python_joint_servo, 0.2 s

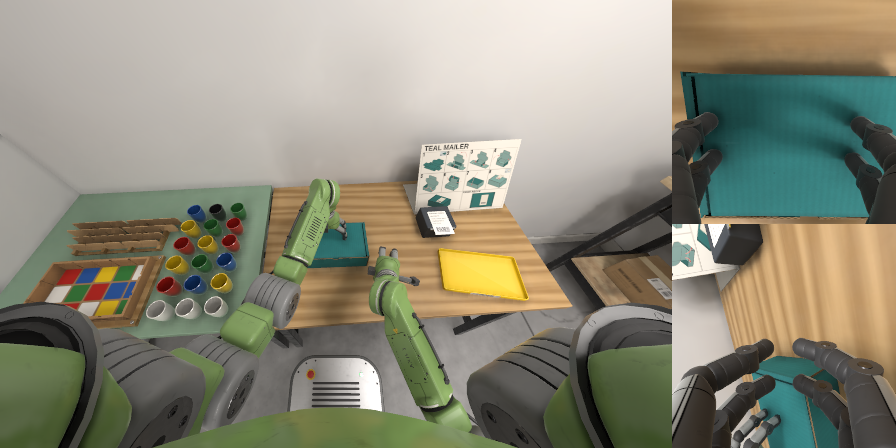R joints -23 -39 26 117 128 77 18, 446 -165 131, 73 -18 -66, -64 15 -75, 15, tips 18 -16 146, 18 16 147, -18 16 147, -18 -16 147. L joints -19 10 40 51 138 119 -109, 570 35 95, 11 0 -99, 3 -100 0, 115, tips 18 66 147, 18 -66 147, -18 -66 147, -18 66 146. Torso joints 774. Base. Head 0 54. Camera 105 -1 811, 58 0 -81, 0 -100 0
right.servo_j([-0.406, -0.675, 0.454, 2.042, 2.240, 1.346, 0.314])
right.gripper.move(0.015)
right.move_thumb(0.018, -0.016, 0.146)
right.move_index(0.018, 0.016, 0.147)
right.move_middle(-0.018, 0.016, 0.147)
right.move_ring(-0.018, -0.016, 0.147)
left.servo_j([-0.339, 0.182, 0.707, 0.894, 2.400, 2.073, -1.907])
left.gripper.move(0.115)
left.move_thumb(0.018, 0.066, 0.147)
left.move_index(0.018, -0.066, 0.147)
left.move_middle(-0.018, -0.066, 0.147)
left.move_ring(-0.018, 0.066, 0.146)
torso.move(0.774)
base.move(0.000, 0.000, 0.000)
head.move(0.002, 0.949)

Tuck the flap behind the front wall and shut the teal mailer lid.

right.servo_j([-0.371, -0.682, 0.345, 2.042, 2.077, 1.102, 0.607])
right.gripper.move(0.016)
left.servo_j([-0.339, 0.182, 0.688, 0.897, 2.420, 2.045, -1.889])
left.gripper.move(0.116)
left.move_thumb(0.018, 0.065, 0.147)
left.move_middle(-0.018, -0.064, 0.147)
